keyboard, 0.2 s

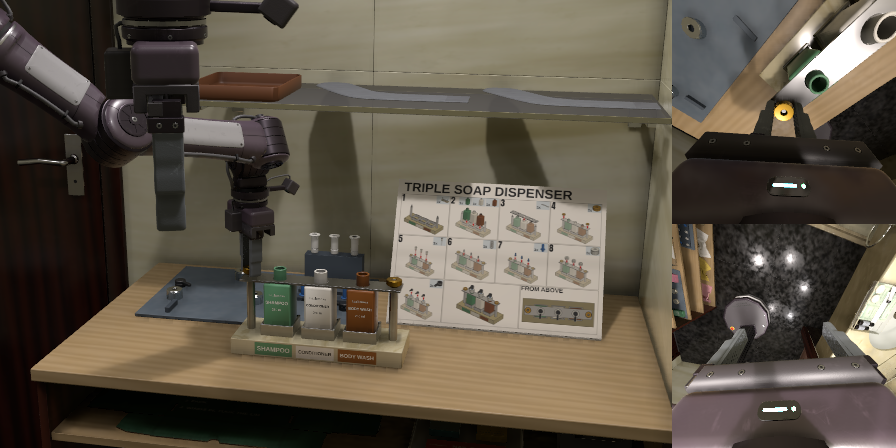R -129 184 725, 0 100 0, 16 0 -99, 110. L -155 566 1675, -1 100 0, 49 0 -87, 27. Base. Camera 721, 0 28 96, 100 -1 0

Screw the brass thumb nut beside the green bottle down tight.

L> w1 e3 x3
